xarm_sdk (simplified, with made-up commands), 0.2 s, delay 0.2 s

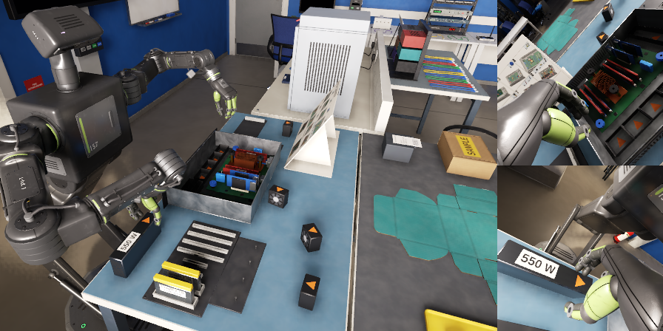R 328 -150 105, 6 0 -100, -99 15 -6, 53, tips 15 13 124, 23 81 125, 6 81 125, -10 40 66, -21 39 59. L 350 398 192, 1 0 -100, -96 26 -1, 13, tips 15 -33 125, 24 -61 125, 7 -61 125, -10 -40 66, -22 -39 60. Base. Camera 789 -715 745, -24 80 -56, 95 30 3
right.set_servo_cartesian([327.9, -149.6, 104.7, -176.8, 0.7, -98.6])
right.set_gripper_position(473)
right.move_thumb(14.9, 12.5, 124.2)
right.move_index(23.5, 80.9, 125.3)
right.move_middle(6.1, 81.1, 125.5)
right.move_ring(-9.9, 39.7, 66.3)
right.move_little(-21.1, 38.8, 59.4)
left.set_servo_cartesian([349.6, 397.6, 191.8, -179.6, 0.0, -105.3])
left.set_gripper_position(115)
left.move_thumb(14.6, -32.9, 124.6)
left.move_index(23.6, -60.9, 125.2)
left.move_middle(6.7, -60.8, 124.9)
left.move_ring(-10.0, -40.1, 66.3)
left.move_little(-21.6, -38.7, 60.0)
base.move(0.0, 0.0, 0.0)

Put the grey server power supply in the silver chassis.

right.set_servo_cartesian([309.3, -187.4, 98.6, -176.7, 0.5, -89.6])
right.set_gripper_position(472)
right.move_thumb(15.0, 12.6, 124.2)
right.move_middle(6.1, 81.2, 125.4)
right.move_ring(-9.9, 39.8, 66.5)
right.move_little(-21.6, 38.8, 59.4)
left.set_servo_cartesian([349.3, 397.5, 191.9, -179.6, 0.1, -105.3])
left.move_thumb(14.5, -33.0, 124.6)
left.move_index(23.7, -61.0, 124.9)
left.move_ring(-10.3, -40.5, 65.4)
left.move_little(-21.4, -38.6, 60.0)
base.move(0.0, 0.1, 0.0)
